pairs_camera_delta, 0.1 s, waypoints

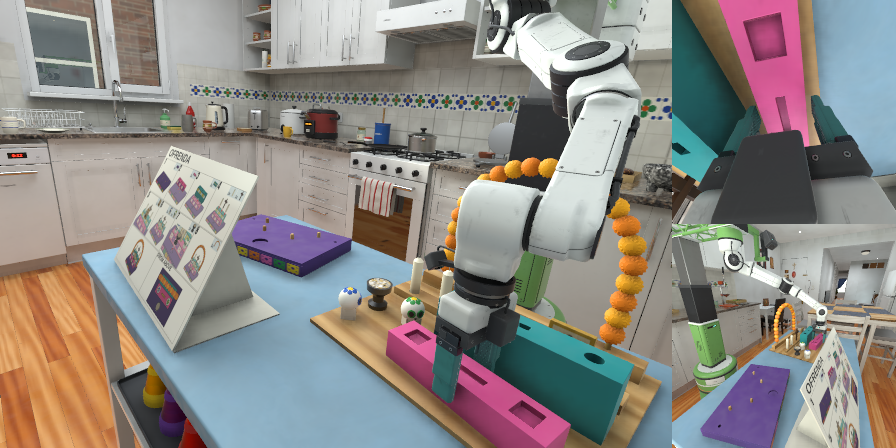R 171 203 488, -5 95 30, -82 13 -56, 74. Base. Camera 375, 6 -95 -30

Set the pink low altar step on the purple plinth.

rotation rx=-0.2 ry=-0.1 rz=+0.1 grip=-40 | base forward=+0 left=+0 turn_left=+0.0
